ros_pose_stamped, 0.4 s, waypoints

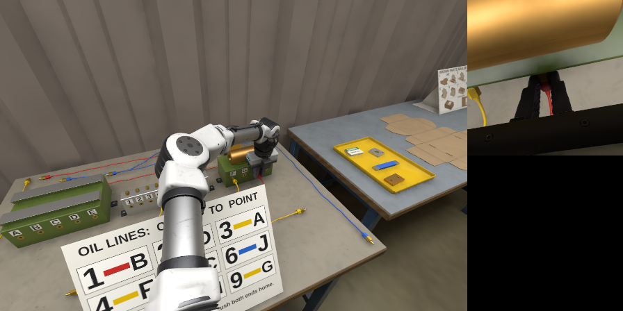R 796 -360 52, 12 0 -99, 1 -100 0, 15. Base. Camera 250 -32 631, 74 -30 -61, -37 -93 0
pose: {position: {x: 0.7963, y: -0.3598, z: 0.0521}, orientation: {x: -0.998, y: -0.004, z: -0.058, w: 0.002}}
gripper: {position: 0.0148}
base: {forward: 0.0000, left: 0.0000, turn_left: 0.000}

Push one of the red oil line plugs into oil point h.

pose: {position: {x: 0.8134, y: -0.3602, z: 0.0521}, orientation: {x: -0.998, y: -0.004, z: -0.060, w: 0.002}}
gripper: {position: 0.0000}
base: {forward: -0.0001, left: -0.0002, turn_left: 0.000}
